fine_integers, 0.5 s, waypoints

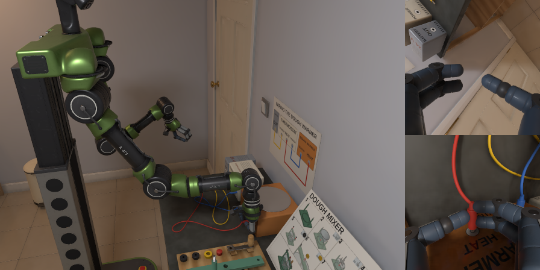R 613 -287 893, -2 43 -90, -6 90 43, 4, tips 0 -12 126, 12 9 129, -12 10 129. L 470 272 1007, 59 -25 -76, -41 72 -56, 23, tips 0 20 129, 12 -20 131, -12 -20 130. Base. Camera 239 -1242 1808, 18 87 -45, 98 -21 -1
61259,-28725,89283,1018,-30547,-6875,428,0,-1170,12620,1151,922,12941,-1152,1012,12939,47043,27232,100690,-8008,24180,-6188,2261,0,2017,12945,1151,-1956,13066,-1151,-1952,13049,0,0,0

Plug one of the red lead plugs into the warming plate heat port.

63112,-28718,89524,985,-30520,-6877,0,0,-338,12132,1151,144,12529,-1152,266,12593,47096,27319,100638,-8016,24186,-6199,2358,0,2051,12880,1151,-2014,13043,-1151,-1987,13049,-25,18,1
